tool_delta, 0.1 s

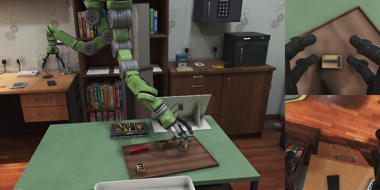R -666 412 1769, -4 99 -12, -91 -9 -40, 126, tips 18 -74 147, 18 74 147, -18 74 147, -18 -74 147. L 179 550 939, 66 72 -21, -31 0 -95, 50, tips 18 33 146, 18 -33 147, -18 -33 147, -18 32 146. Base. Camera 619, -1 35 94, 100 2 0

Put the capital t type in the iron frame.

R500500500 L492500508500500500499t500500500i500500500m500501499r500500500
